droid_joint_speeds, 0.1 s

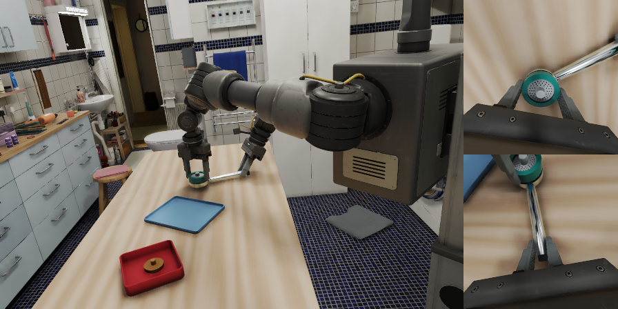R joints 72 10 -73 77 -66 -18 -102, 609 40 18, 22 48 -85, 91 -42 0, 21. L joints 99 4 -131 47 -64 32 -109, 680 189 38, 1 1 -100, -92 -38 -1, 66. Torso joints 717. Base. Camera -274 780 506, 74 -58 -34, -65 -76 -10

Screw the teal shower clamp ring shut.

[0.00, 0.00, 0.01, 0.00, -0.01, 0.01, 0.02, 0.86, 0.01, 0.05, 0.05, 0.09, 0.02, -0.07, 0.03, 0.47, 0.000, 0.000, 0.000, 0.00]
